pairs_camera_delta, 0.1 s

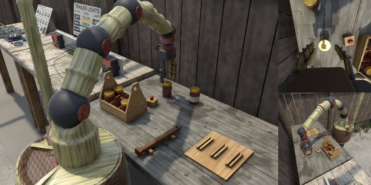R 164 -87 1462, 5 87 49, -71 37 -60, 78. Camera 767, -5 -87 -49

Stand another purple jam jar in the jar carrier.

position x=+1 y=+16 z=+9 rotation rx=+0.0 ry=+0.2 rz=-0.4 grip=-40
